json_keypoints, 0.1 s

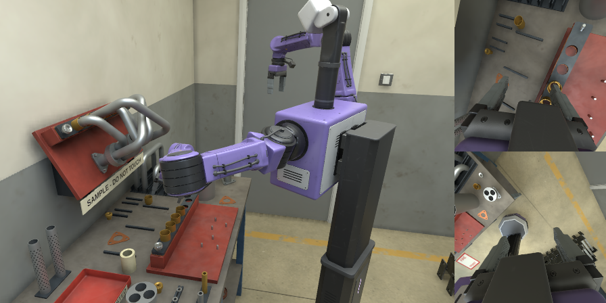R 468 -379 1267, 0 0 -100, 0 -100 0, 94. L 469 323 959, 45 -2 -89, -69 -64 -34, 88. Base. Camera -348 932 1523, 61 -71 -36, -75 -66 2
{"right": {"points": [467.9, -378.6, 1387.1, 468.0, -321.7, 1267.1, 468.0, -435.7, 1267.2]}, "left": {"points": [414.9, 324.7, 1066.1, 432.0, 288.0, 940.8, 506.7, 357.4, 977.5]}, "base": [0.0, 0.0, 0.000]}

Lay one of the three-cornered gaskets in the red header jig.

{"right": {"points": [468.2, -378.6, 1387.0, 468.2, -321.6, 1267.0, 468.2, -435.6, 1267.0]}, "left": {"points": [437.8, 327.5, 1058.9, 447.6, 313.6, 928.3, 530.7, 366.2, 973.9]}, "base": [0.1, 0.0, 0.000]}
